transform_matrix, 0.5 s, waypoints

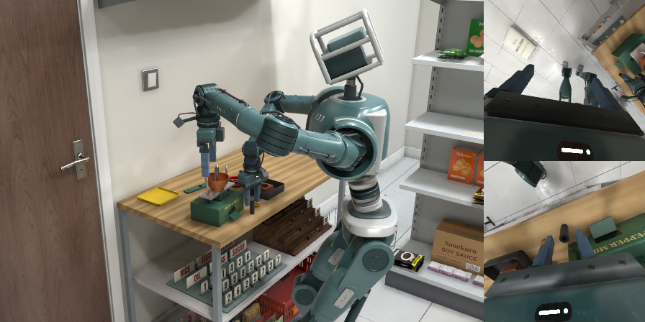R 353 -163 56, 0 0 -100, 62 78 0, 42. L 442 238 354, 0 0 -100, 0 -100 0, 110. Base. Camera 184 1636 904, 11 -93 -35, -99 -11 0
right matrix: -0.782 0.623 -0.002 0.353 0.623 0.782 -0.003 -0.163 -0.001 -0.004 -1.000 0.056; gripper: 0.042
left matrix: 1.000 -0.001 0.000 0.442 -0.001 -1.000 0.001 0.238 0.000 -0.001 -1.000 0.354; gripper: 0.110
base: 0.000 0.000 0.000

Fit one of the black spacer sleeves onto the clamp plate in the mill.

right matrix: -0.782 0.623 -0.003 0.353 0.623 0.782 0.005 -0.163 0.006 0.002 -1.000 0.046
